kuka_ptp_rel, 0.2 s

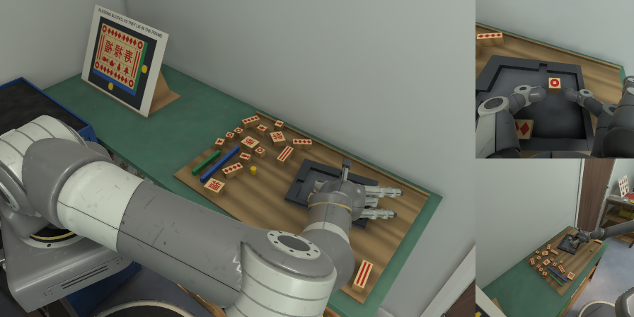R joints 64 85 54 105 -17 -10 15, 721 -40 45, 71 43 -55, 56 -82 9, 31, tips 0 -28 158, 30 123 158, 0 26 160, -30 120 161. Torso joints 839. Camera 124 -485 805, 36 64 -68, 87 -49 0

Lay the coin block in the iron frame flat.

PTP_REL {A1 -0.24, A2 -3.03, A3 -0.30, A4 1.61, A5 1.61, A6 -0.20, A7 0.88}
SET_index({index_x 0.0, index_y 0.3, index_z -0.9})
SET_middle({middle_x 0.0, middle_y -1.2, middle_z -0.4})
